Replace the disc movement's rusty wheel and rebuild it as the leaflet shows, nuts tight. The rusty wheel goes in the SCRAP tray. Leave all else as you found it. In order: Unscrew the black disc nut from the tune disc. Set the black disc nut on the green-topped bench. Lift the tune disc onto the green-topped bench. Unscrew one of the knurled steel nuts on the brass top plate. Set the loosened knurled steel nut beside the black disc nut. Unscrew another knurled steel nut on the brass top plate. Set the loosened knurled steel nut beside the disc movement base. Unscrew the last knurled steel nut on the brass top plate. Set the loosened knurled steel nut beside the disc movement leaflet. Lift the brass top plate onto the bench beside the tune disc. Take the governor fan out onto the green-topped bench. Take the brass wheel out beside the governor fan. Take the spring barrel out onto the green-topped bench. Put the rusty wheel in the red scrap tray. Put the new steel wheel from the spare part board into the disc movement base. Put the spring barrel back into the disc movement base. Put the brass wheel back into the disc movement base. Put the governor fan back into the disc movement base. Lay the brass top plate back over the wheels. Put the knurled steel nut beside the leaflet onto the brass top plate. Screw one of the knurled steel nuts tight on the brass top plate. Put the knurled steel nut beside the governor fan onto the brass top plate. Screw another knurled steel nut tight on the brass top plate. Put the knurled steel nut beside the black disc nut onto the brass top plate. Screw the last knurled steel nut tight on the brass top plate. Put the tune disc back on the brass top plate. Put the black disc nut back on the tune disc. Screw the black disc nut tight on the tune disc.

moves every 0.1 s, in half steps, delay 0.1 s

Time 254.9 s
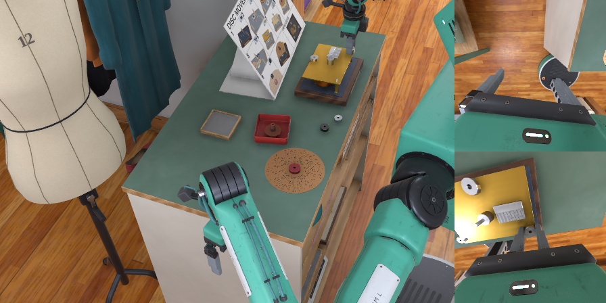C548 R571785613500600500540500592023e664721614 L478752406501600500557500582110e515737331

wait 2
R503498500500546500500
R503498500500594500500
R503498500500608500500e497496500
R501498499501608499500
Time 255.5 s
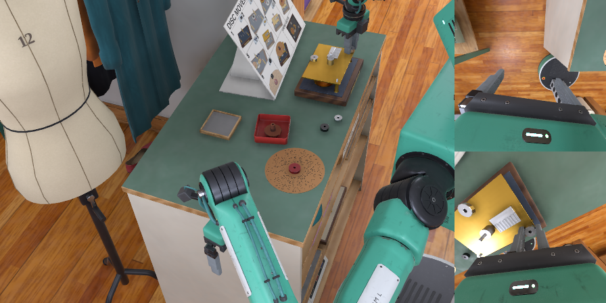C548 R571785613500600500576500565023e664722614 L478752406501600500557500582110e515737331

R501498499501610499500
R501498499501610499500e497492500
R501498499501610499500
R501498499501608499500
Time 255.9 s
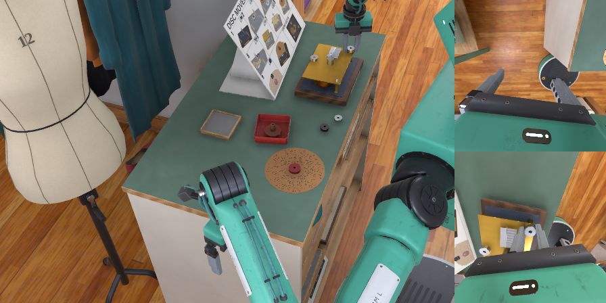C548 R571785613500600500599500487023e664721614 L478752407501600500557500582110e515737331

R501498499501608499500
R501498499501608499500e493496501
R500498500500610500500
R500498500500608500500e494492500
